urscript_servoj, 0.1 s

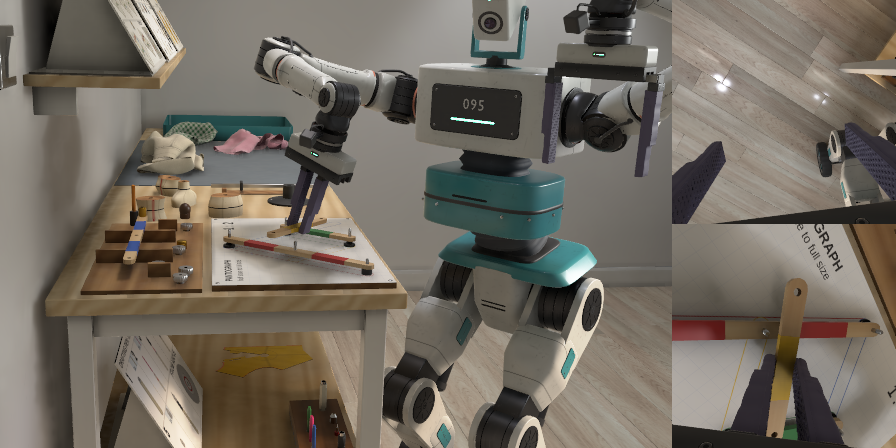R joints 109 31 -107 106 -85 95 65, 440 -195 75, 5 -31 -95, 10 -94 31, 20. L joints -33 125 54 89 119 -105 27, 426 370 273, 0 0 -100, 0 -100 0, 128. Torso joints 217. Base. Camera 1542 821 452, -74 -62 -24, -65 76 3
servoj([1.8972, 0.5494, -1.8730, 1.8496, -1.4832, 1.6615, 1.1321]) # right
rq_move(216) # right
servoj([-0.5737, 2.1771, 0.9493, 1.5471, 2.0823, -1.8300, 0.4787]) # left
rq_move(0) # left
set_torso([0.217])
set_base([0.000, 0.000, 0.0000])

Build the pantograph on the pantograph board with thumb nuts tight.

servoj([1.9131, 0.5103, -1.8728, 1.9139, -1.3978, 1.6645, 1.3505]) # right
rq_move(255) # right
servoj([-0.5728, 2.1778, 0.9499, 1.5461, 2.0826, -1.8309, 0.4784]) # left
set_base([0.000, 0.000, -0.0004])
